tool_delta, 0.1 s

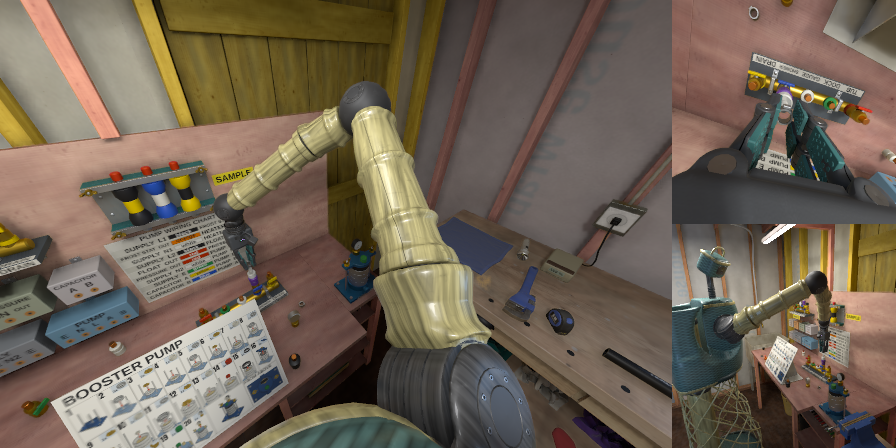R -328 590 593, 1 100 0, -74 1 -67, 18. Base. Head -49 35. Camera 822, 0 58 81, 100 0 0

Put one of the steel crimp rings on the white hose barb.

R501498507500500500482 B500500500 E500500
